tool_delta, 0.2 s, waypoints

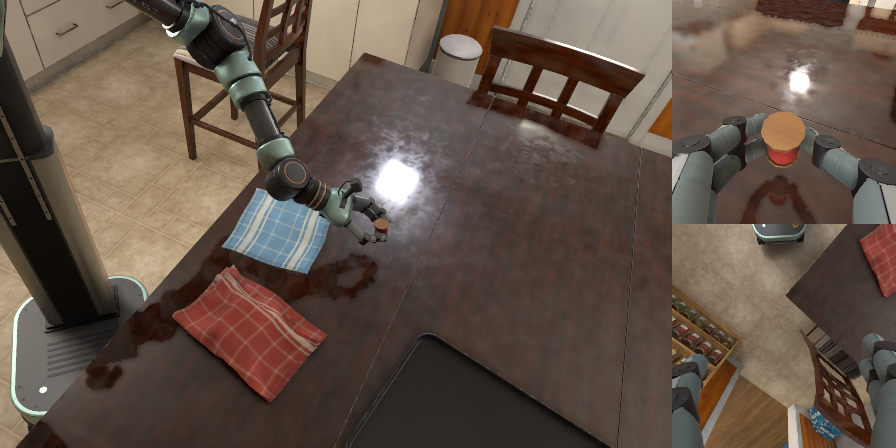R -427 363 235, 0 100 0, 94 0 34, 126, tips 0 -75 146, 12 74 147, -12 74 147. L 185 818 719, 88 47 -7, -8 0 -100, 24, tips 0 21 145, 12 -19 146, -12 -21 146. Camera 1812, 8 75 66, 99 -11 0

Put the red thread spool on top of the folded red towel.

R500499500 L493536461491500505485t500491497i500505498m500508498
